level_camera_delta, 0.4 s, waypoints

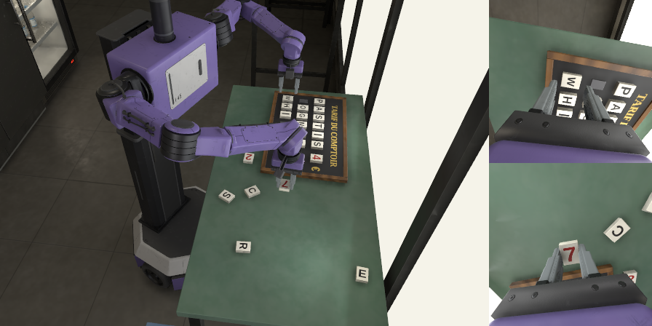R 138 1013 894, 0 100 0, -98 0 21, 32. L 184 1004 1394, 0 100 0, 99 0 -16, 51. Base. Camera 1896, 0 72 70, 100 -1 0

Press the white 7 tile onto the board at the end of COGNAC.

R525500569500424500468 L500500500 B500500500
